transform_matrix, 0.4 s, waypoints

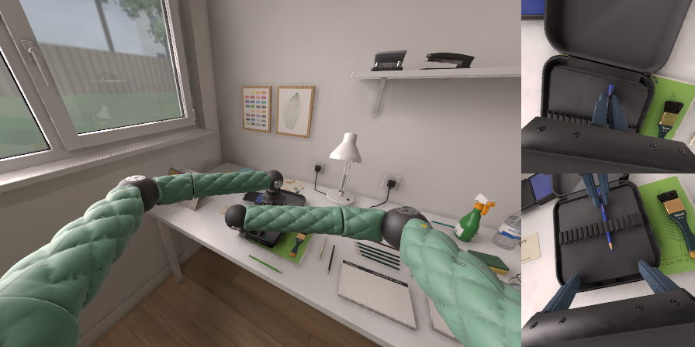R 759 121 51, 52 -22 -83, -39 -92 0, 104. L 893 48 55, 9 -5 -99, -39 -92 1, 7. Base. Camera 154 14 639, 89 13 -43, 14 -99 0
right matrix: 0.760 -0.391 0.519 0.759 -0.323 -0.920 -0.220 0.121 0.564 0.000 -0.826 0.051; gripper: 0.104
left matrix: 0.917 -0.389 0.093 0.893 -0.386 -0.921 -0.047 0.048 0.104 0.007 -0.995 0.055; gripper: 0.007
base: 0.000 0.000 0.000

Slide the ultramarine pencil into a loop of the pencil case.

right matrix: 0.766 -0.389 0.511 0.760 -0.324 -0.921 -0.215 0.120 0.555 -0.001 -0.832 0.039
left matrix: 0.917 -0.388 0.091 0.893 -0.385 -0.922 -0.048 0.048 0.103 0.009 -0.995 0.055; gripper: 0.022
